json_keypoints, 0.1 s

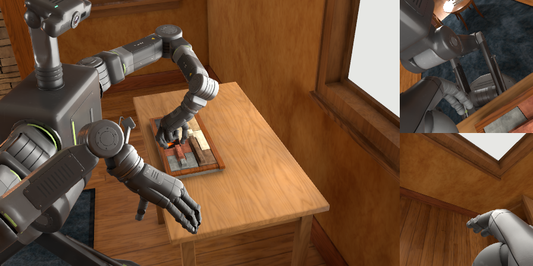R 409 -297 296, 0 -1 -100, 100 0 0, 96, tips 15 -12 123, 21 106 124, 4 106 125, -13 107 122, -28 104 102. L 301 221 130, -1 2 -100, 93 37 0, 41, tips 15 -19 124, 24 -75 125, 6 -74 125, -10 -41 63, -21 -39 57. Base. Camera 602 -919 910, -15 83 -54, 99 15 -4
{"right": {"points": [409.0, -296.8, 416.0, 350.8, -297.4, 296.1, 466.8, -297.5, 296.0], "thumb": [14.9, -12.0, 123.1], "index": [21.1, 105.6, 124.2], "middle": [3.9, 106.3, 125.3], "ring": [-12.5, 106.7, 121.6], "little": [-28.2, 104.4, 102.2]}, "left": {"points": [301.6, 218.3, 249.7, 328.7, 232.2, 129.8, 272.4, 209.5, 129.8], "thumb": [14.8, -18.7, 123.8], "index": [23.7, -74.7, 125.1], "middle": [6.0, -74.2, 124.6], "ring": [-9.6, -40.5, 63.1], "little": [-21.2, -39.0, 57.0]}, "base": [0.0, 0.0, 0.000]}

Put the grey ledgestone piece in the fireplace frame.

{"right": {"points": [408.8, -296.6, 416.1, 350.7, -297.4, 296.2, 466.7, -297.5, 296.0]}, "left": {"points": [284.5, 210.1, 275.1, 313.6, 222.0, 155.4, 257.1, 199.3, 154.9], "thumb": [14.8, -18.7, 124.8], "index": [23.6, -74.2, 125.1], "middle": [6.0, -74.7, 125.5], "ring": [-9.7, -40.6, 65.1], "little": [-20.8, -39.3, 59.1]}, "base": [-0.1, 0.1, 0.000]}
